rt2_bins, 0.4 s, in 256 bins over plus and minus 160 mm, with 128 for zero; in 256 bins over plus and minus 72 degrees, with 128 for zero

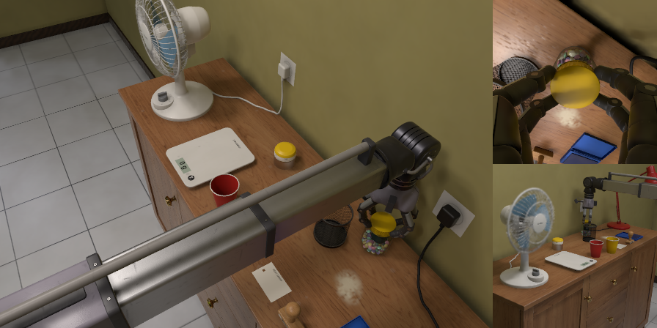R 68 -912 95, 0 -3 -100, -85 -53 1, 41, tips 20 -28 145, 18 29 146, -18 29 145, -18 -27 145. Camera -251 -362 868, 59 -35 -73, -50 -87 0

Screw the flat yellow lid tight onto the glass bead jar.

0 128 128 128 128 128 128 151 127 122 128 128 135 128 128 135 128 128 121 128
